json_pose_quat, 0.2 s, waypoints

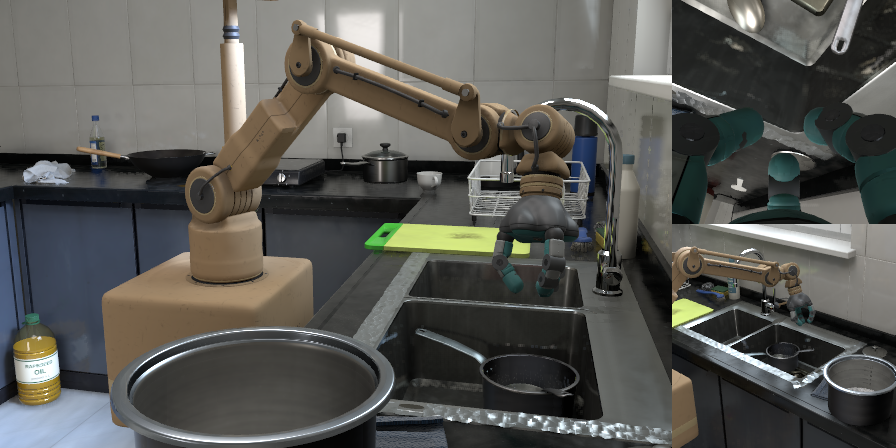R 657 -339 273, -2 -38 -93, 100 -5 0, 30, tips 0 -26 119, 22 13 119, -22 13 120. Camera 652 -1364 569, -26 94 -21, 96 27 -2
{"arm": {"position": [0.657, -0.339, 0.273], "rotation": [0.132, 0.709, 0.678, -0.140], "gripper": 0.030, "thumb": [0.000, -0.026, 0.119], "index": [0.022, 0.013, 0.119], "middle": [-0.022, 0.013, 0.120]}}

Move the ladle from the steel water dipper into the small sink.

{"arm": {"position": [0.660, -0.335, 0.264], "rotation": [0.148, 0.704, 0.681, -0.137], "gripper": 0.040, "thumb": [0.000, -0.032, 0.119], "index": [0.027, 0.016, 0.119], "middle": [-0.027, 0.016, 0.120]}}
